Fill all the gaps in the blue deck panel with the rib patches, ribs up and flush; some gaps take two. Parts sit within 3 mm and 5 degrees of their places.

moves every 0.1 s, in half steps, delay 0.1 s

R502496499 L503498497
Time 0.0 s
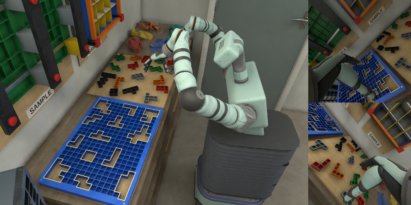C541 R536680585500600500401500515081t513490603i518589604m503590605e607668629 L507658496500600500599500485081t513510603i518411604m503410605e540642424

R504488498e504488498 L505488498e512480497
R507472497501500502500e514464496 L507472497501500502500e534446493
R509460496e514452496 L509460496e541430492
R505466498e505460498 L505466498e530442497
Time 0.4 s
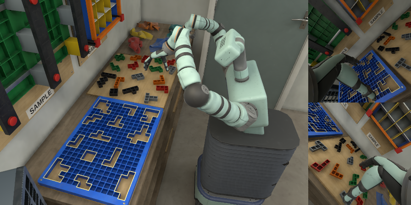C541 R536676585500600500401500515081t513490603i518589604m503590605e609664629 L507654496500600500599500485081t513510603i518411604m503410605e544636423

R497486499e497478497 L497486499e516468501
R493504499499500498500e493498499 L490504498499500498500e503494503
hold
hold
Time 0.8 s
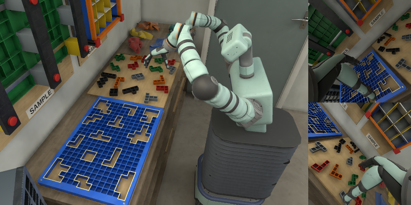C541 R536675585500600500401500515081t513490603i518589604m503590605e610658628 L506652496500600500599500485081t513510603i518411604m503410605e549628422

hold
R509496500 L511492495
R505514515500502500500t500506501i500494501m500494500 L515490480504502505500
R500536533500504500500t500511501i500489501m500488500 L522488461506502508500
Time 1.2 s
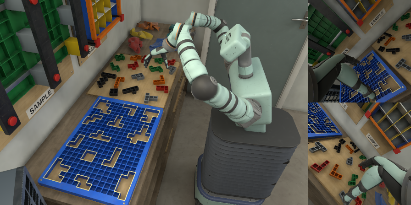C541 R536675586500600500401500515081t513490603i518589604m503589605e611658628 L508651495500600500599501485081t513510603i518411604m503410605e549628422

R501556550500506500500t500508501i500494501m500489500 L533482441510504513500
R503570565501506502500t500505500i500496500m500495500 L544474427512506517500
R505572568503506501500t500504500i500498500 L551472419513508518500
R504570571501508502500t501518501i500488501m500495500 L554472420513508518500
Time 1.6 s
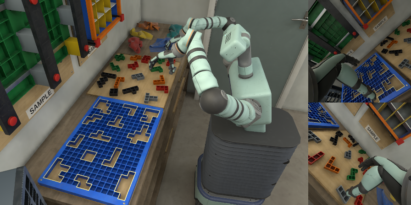C541 R536691600500600500402500520065t513501605i518579606m503578605e627652626 L516647480486599510597515481081t513510603i518411604m503410605e558631401

R502570572500508500500t500501500i500498500m500498500 L553472423515508518500
R500568572500508500500t500510500i500494500m500495500 L555472427513508518500
R500562572501508502500t499493499i500504499m500501500 L558472430513506518500
R502556572503508501500t500494499 L563470432513508518500
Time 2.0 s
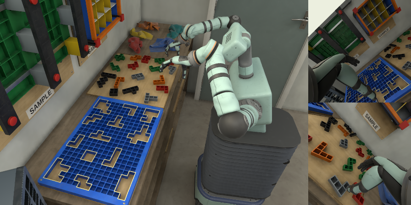C541 R536705615500600499403500525052t513509605i518573606m503574605e631650625 L526642466474594520593530478081t513510603i518411604m503410605e568638387

R503550569503506501500 L569468435513508518500
R502544567501506502500 L571468439515508518500
R501534561500506500500t500499500 L574468446515508518500
R502526548500506500500 L577468452513508518500
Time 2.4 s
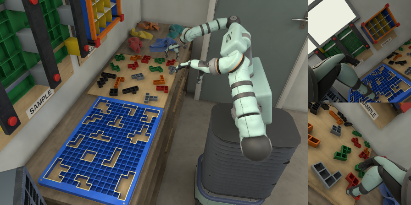C541 R536716630500600500405500530062t513502604i518577605m503576605e630651625 L540635453462587533586546477081t513510603i518411604m503410605e585649374

R503514530 L579468455513508518500
R500504515 L580468459515508519500e566554481
R500500504 L585468464515508519500e562550487
L586466467513508518500e551544492
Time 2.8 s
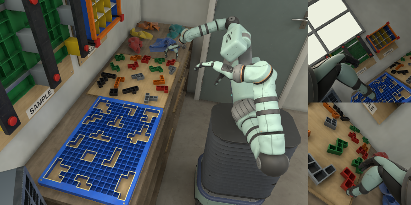C541 R536720636500600500405500532062t513502604i518577605m503576605e629652626 L559628443451574545575562479081t513510603i518411604m503410605e603664367

L586466472513508518500e536538497
L585468474513508518500e521536497
R502496499 L576472479511508515500e513526499
L565476484509506511500e511516499
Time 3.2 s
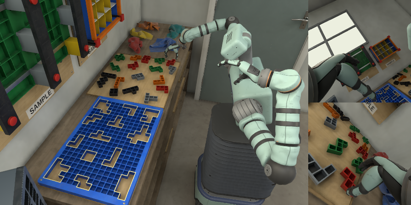C541 R536720636500600500405500532062t513502604i518577605m503576605e629652626 L576622438444563554565574482081t513510603i518411604m503410605e609671366

L550480488507504510500e504512498
L533486491505504506500
L518492496
hold
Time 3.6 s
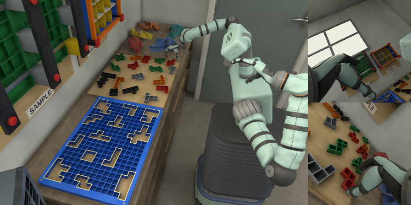C541 R536720636500600500405500532062t513502604i518577605m503576605e629652626 L583619436442558558561578484081t513510603i518411604m503410605e610673366

hold
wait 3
R504494498 L504494498
hold
R502494499 L504496498
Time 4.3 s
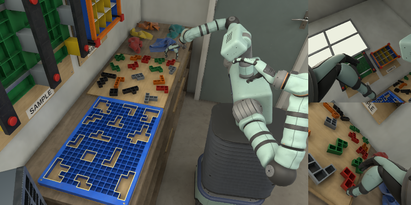C541 R537719636500600500405500532062t513502604i518577605m503576605e629652626 L584618436443558558561577483081t513510603i518411604m503410605e610672366

hold
hold
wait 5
R498514501500502500500
R496530502
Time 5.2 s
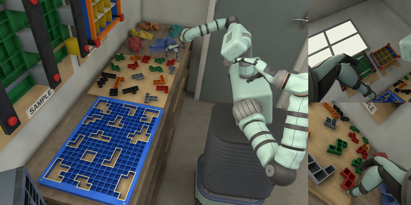C541 R536719636500600500405500532062t513502604i518577605m503576605e629652626 L584618436443558558561577483081t513510603i518411604m503410605e610672366

R499530503502502499500
R500522500
R502518499500500500500
R504518498t500503500i500497500m500497500
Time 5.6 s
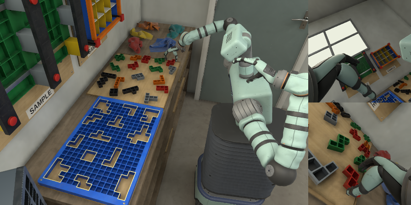C541 R536726636500600501406500533062t513502604i518577605m503576605e627655627 L584618436443558558561577483081t513510603i518411604m503410605e610672366

R502514499t500505500i500495500m500495500
R502508499t500505500i500495500m500495500
Rt500505500i500495500m500495500
R502498499t500505500i500495500m500495500
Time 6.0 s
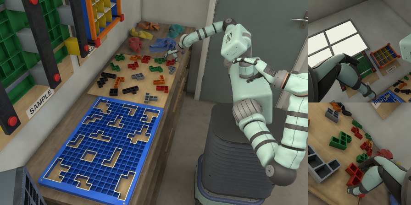C541 R536730636500600500406500533053t513506604i518572605m504572605e626656628 L584618436443558558561577483081t513510603i518411604m503410605e610672366

Rt500505500i500495500m500495500
Rt500499500i500495500m500499500
Rt500506500i500497500m500499500
Rt500513499i500494499m500497499
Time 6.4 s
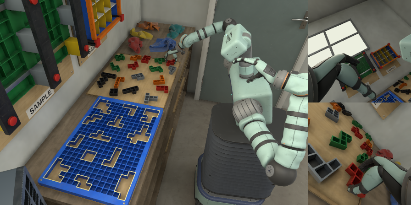C541 R536730636500600500406500533048t513507604i518568605m504569605e626656628 L584618436443558558561577483081t513510603i518411604m503410605e610672366

Rt501519498i500491499m500495499
hold
R502494499t501518498i499489499m500493499
R502488499
R502478499
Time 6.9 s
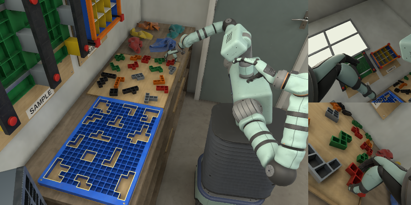C541 R536730636500600500406500533045t513510605i518568605m503568605e626656628 L584618436443558558561577483081t513510603i518411604m503410605e610672366

R502464499
R500454496
R495458474500492500500
R489466448500484500500
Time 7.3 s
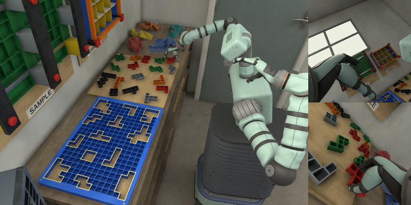C541 R536723636500600500406500533045t513510605i517568605m503568605e627654627 L584618436443558558561577483081t513510603i518411604m503410605e610672366

R481476421500474500500
R475484402500468500500
R473492393498466501500
R473496393498466501500
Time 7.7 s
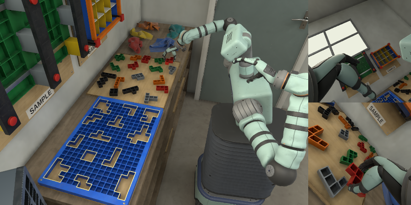C541 R531718620500600501401500515045t513510605i517568605m503568605e625656628 L584618436443558558561577483081t513510603i518411604m503410605e610672366

R473496393500466500500
R473496393500466500500e439540506
R475498393498466501500e432540500
R473496393498466501500
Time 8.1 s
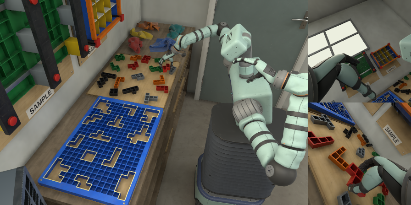C541 R525718596500600501401500489045t513510605i517568605m503568605e614664630 L584618436443558558561577483081t513510603i518411604m503410605e610672366

R474498395498466501500
R476496394498466501500
R476496394500466500500
R473498393500466500500
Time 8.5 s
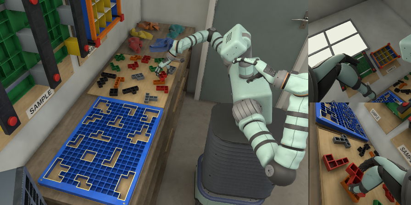C541 R518718573500600500407500464045t513510605i517568605m503568605e597674628 L584618436443558558561577483081t513510603i518411604m503410605e610672366

R473498393498466501500
R474496395498466501500
R474496395498466501500
R474496395498466501500
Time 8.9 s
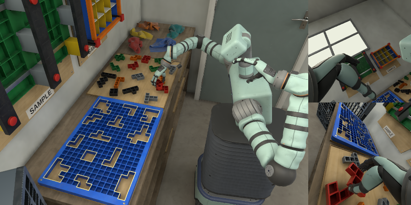C541 R512718549501600501420501441045t513510605i517568605m503568605e578681619 L584618436443558558561577483081t513510603i518411604m503410605e610672366

R474496395499466503500
R474496395499468503500
R474496395498468501500
R474498395498466501500
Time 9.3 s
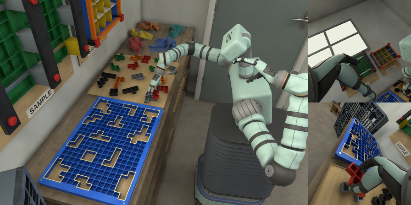C541 R505718525500600500438500422045t513510605i517568605m503568605e561685603 L584618436443558558561577484081t513510603i518411604m503410605e610672366

R475498397498466501500
R475496397499468503500
R472496396499468503500
R471496399498468501500
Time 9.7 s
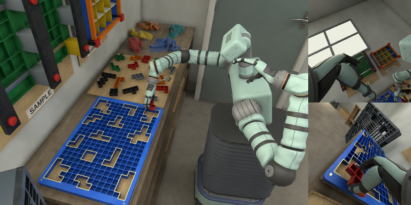C541 R498718499500600501463501407045t513510605i517568605m503568605e548687574 L584618436443558558561577484081t513510603i518411604m503410605e610672366

R477496416499472503500
R484498435499478503500
R490498458498486501500
R495496480498494501500
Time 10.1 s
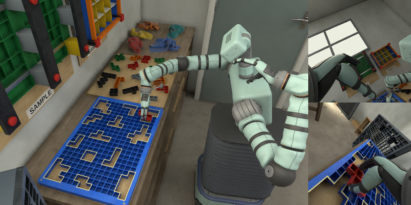C541 R494718482501600501481501402045t513510605i517568605m503568605e545686557 L584619435443558558561577484081t513510603i518411604m503410605e610672366

R499496494
R501496502499500503500
hold
hold
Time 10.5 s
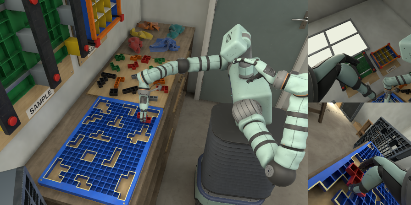C541 R493718479500600500485500401045t513510605i517568605m503568605e545685553 L584618436443558558561577483081t513510603i518411604m503410605e610672366

hold
hold
R502496504
hold
R502496504
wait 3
B501504499
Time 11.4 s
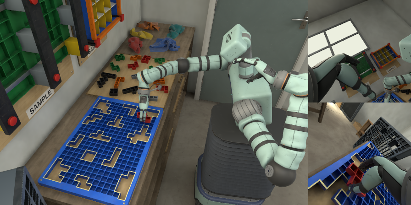C541 R492718479500600500484500401045t513510605i517568605m503568605e545686553 L584618436443558558561577484081t513510603i518411604m503410605e610672366

B503511498
B506519497
B509527496
B511534495
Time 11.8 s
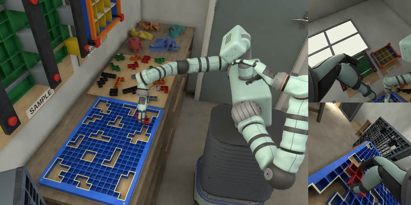C541 R490718475500600500484500401045t513510605i517568605m503568605e544686549 L581618431443558558561577483081t513510603i518411604m503410605e607672362

B512541494
B514547493
B516552493
B518556492
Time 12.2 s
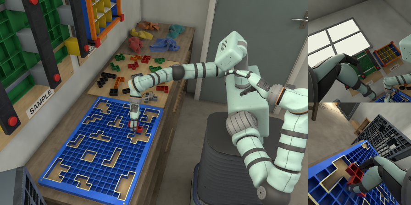C541 R479718458500600500481500402045t513510605i517568605m503568605e534685529 L569618411444558560561577482081t513510603i518411604m503410605e593672341

B519560491
B520563490
B521565490
B521566490
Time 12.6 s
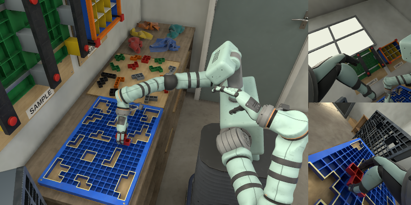C541 R467718439500600500479500402045t513510605i517568605m503568605e525686512 L555618390446558561560577480081t513510603i518411604m503410605e580672323

B520566490
B520565491
B520563491
B519560491
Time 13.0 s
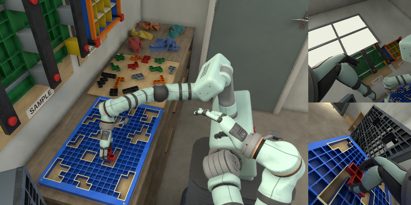C541 R452718417500600500476500403045t513510605i517568605m503568605e512686489 L539618365448558563559577478081t513510603i518411604m503410605e561672297

B517556491
B516551492
B515546493
B513540494
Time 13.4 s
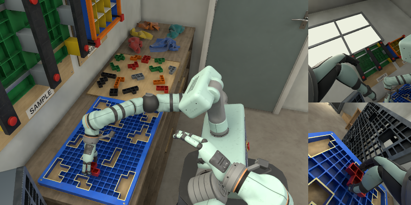C541 R437718397500600500473500404045t513510605i517568605m503568605e498686465 L523619343450558564559577477081t513510603i518411604m503410605e541671272

B510534495
B508527496
Rt500517497i501489498 B506519498
B503510499
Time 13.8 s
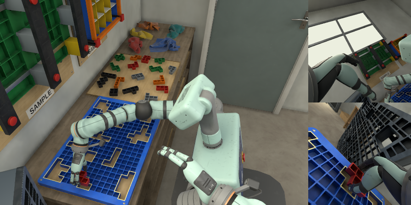C541 R430718389500600500472500404045t513510605i517568605m503568605e493686457 L515619334450558565559577476081t513510603i518411604m503410605e534671263

hold
hold
hold
hold
